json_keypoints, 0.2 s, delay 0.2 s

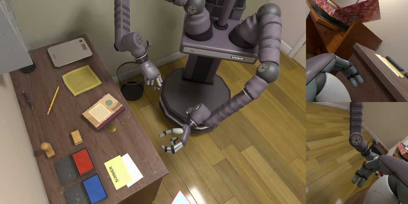R 446 -346 250, 0 0 -100, 52 85 0, 55, tips 15 7 140, 24 77 141, 6 77 141, -9 32 70, -22 32 62. L 715 -236 150, 32 -91 -28, -94 -34 0, 42, tips 15 -13 140, 24 -70 141, 7 -71 141, -9 -32 70, -22 -32 63. Camera 1160 -272 1171, -54 -4 -84, -16 98 6
{"right": {"points": [445.8, -346.7, 370.1, 426.1, -378.1, 250.0, 465.4, -314.4, 250.2], "thumb": [14.8, 7.2, 139.8], "index": [23.9, 77.2, 140.9], "middle": [5.9, 77.0, 140.7], "ring": [-8.8, 32.3, 69.7], "little": [-22.2, 32.0, 62.2]}, "left": {"points": [676.1, -127.7, 183.2, 685.5, -246.8, 150.1, 744.1, -226.0, 150.2], "thumb": [15.2, -13.4, 139.5], "index": [23.8, -70.2, 140.6], "middle": [6.6, -70.9, 140.7], "ring": [-8.7, -32.1, 70.3], "little": [-22.2, -31.8, 63.0]}}

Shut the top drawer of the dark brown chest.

{"done": true}
